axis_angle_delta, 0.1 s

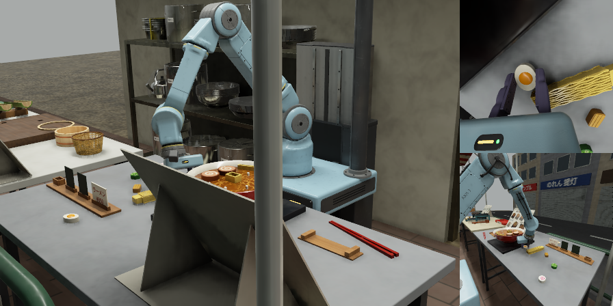R 522 0 31, 15 34 -93, 93 -38 1, 31. Base. Camera 1309 1106 540, -64 -72 -29, -74 67 -3

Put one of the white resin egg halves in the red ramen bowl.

position: 0.0 0.1 4.4; rotation: 0.11 0.59 -0.80 0.1; gripper: 2.2
